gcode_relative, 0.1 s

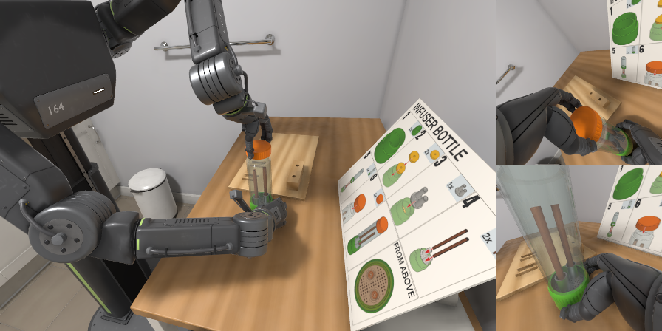R 516 41 17, -47 61 -64, 80 61 0, 56, tips 14 3 104, 20 73 106, 6 71 105, -9 36 47, -19 36 42. L 512 49 203, 0 0 -100, -32 -95 0, 51, tips 12 -6 104, 20 -69 105, 5 -69 105, -9 -36 47, -18 -35 43. Base. Camera 621 -419 471, -24 80 -55, 97 23 -8

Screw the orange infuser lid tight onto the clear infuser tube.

T1 G91 G1 X0.0 Y0.0 Z0.0 A0.0 B0.0 C0.0 S41.4
T2 G91 G1 X0.1 Y-0.1 Z-2.4 A0.0 B0.0 C0.0 S36.1
